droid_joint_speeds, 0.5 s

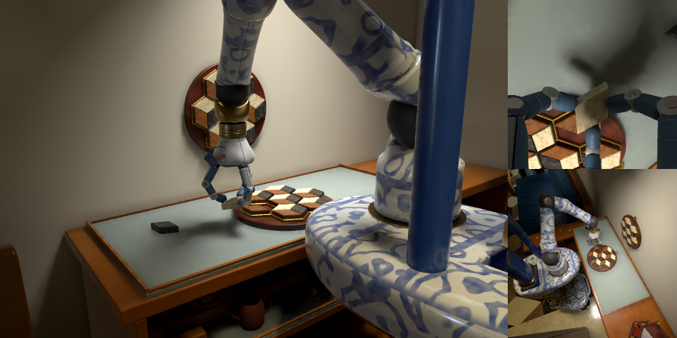R joints -73 42 -62 122 53 49 -20, 411 151 67, 0 1 -100, 100 -5 0, 37, tips 0 -27 133, 22 14 132, -22 14 133. Torso joints 537. Base. Camera -343 622 374, 79 -55 -25, -58 -82 -3

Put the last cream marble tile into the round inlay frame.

[0.44, 0.04, 0.08, -0.04, 0.03, -0.03, -0.46, 0.84, 0.000, 0.000, 0.000, 0.000, 0.000, 0.000, 0.000, 0.000, 0.000, 0.002, 0.000, 0.000, 0.000]
